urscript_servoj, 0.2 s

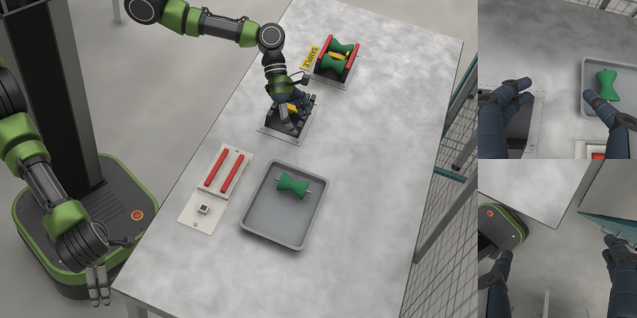R joints 4 33 48 20 -114 30, 596 -222 94, 4 1 -100, 84 -54 3, 126, tips 0 -75 146, 12 74 147, -12 74 147. L joints 35 3 85 55 -68 56, 575 435 124, 59 21 -78, 44 -89 9, 73, tips 0 46 145, 12 -44 146, -12 -44 146. Torso joints 816. Base. Camera 1127 -413 1173, -41 47 -78, 67 74 9
servoj([0.0725, 0.5734, 0.8338, 0.3493, -1.9844, 0.5307]) # right
rq_move(0) # right
set_thumb([0.000, -0.075, 0.146]) # right
set_index([0.012, 0.074, 0.147]) # right
set_middle([-0.012, 0.074, 0.147]) # right
servoj([0.6125, 0.0605, 1.4919, 0.9661, -1.1901, 0.9765]) # left
rq_move(107) # left
set_thumb([0.000, 0.046, 0.145]) # left
set_index([0.012, -0.044, 0.146]) # left
set_middle([-0.012, -0.044, 0.146]) # left
set_torso([0.816])
set_base([0.000, 0.000, 0.0000])

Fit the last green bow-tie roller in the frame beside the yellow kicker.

servoj([0.4059, 0.1082, 1.4584, 0.7747, -1.0624, 1.1435]) # left
set_base([0.000, 0.000, -0.0002])
